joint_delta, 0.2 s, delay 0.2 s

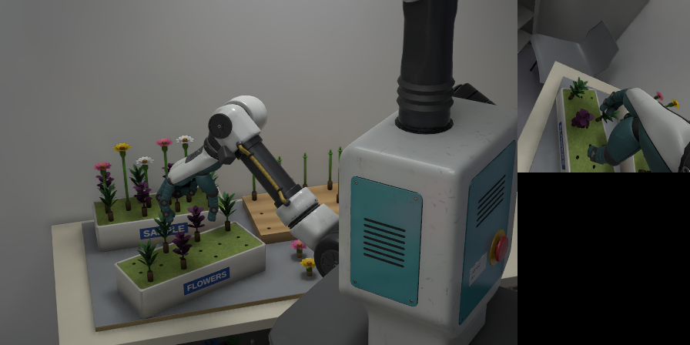R joints 30 1 103 19 -98 -23, 543 -183 178, 0 0 -100, 86 51 0, 63, tips 15 8 124, 24 86 125, 6 85 125, -10 41 66, -21 40 59. Torso joints 376. Base. Camera -402 876 989, 53 -72 -46, -81 -58 -2

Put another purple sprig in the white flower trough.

R488669489640546560501t500500500i500500500m500500500r500500500l500499501 B500500500
